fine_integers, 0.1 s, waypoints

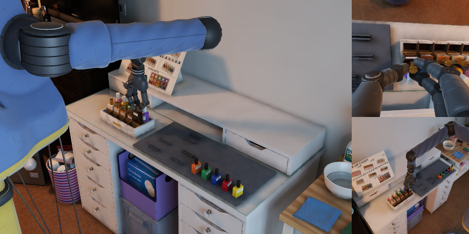R 720 -11 147, 2 7 -100, 20 98 8, 2, tips 0 -13 176, 15 16 178, -15 8 177. Base. Camera -639 -1132 1136, 71 48 -51, 55 -83 -1
71952,-1061,14734,3223,31138,1184,228,0,-1288,17622,1517,1559,17783,-1517,821,17707,0,0,0

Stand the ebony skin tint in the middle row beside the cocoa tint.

71965,-1068,10874,3216,31125,1185,0,0,-280,17232,1517,260,17226,-1517,688,17673,-2,41,2
